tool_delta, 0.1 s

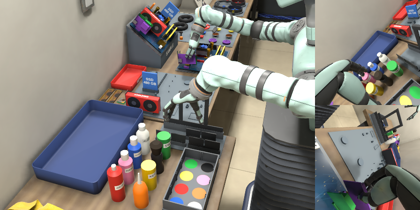R 124 758 1452, -29 94 20, -32 10 -94, 7, tips 14 29 104, 18 49 105, 3 48 105. L 55 608 771, 6 100 -2, 94 -6 -33, 81, tips 13 10 103, 18 -89 104, 3 -90 105. Base. Camera 841, -2 58 81, 100 4 0

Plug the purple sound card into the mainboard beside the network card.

R500500501500497495493t501514496i499491496m500494497 L500500500 B500500500
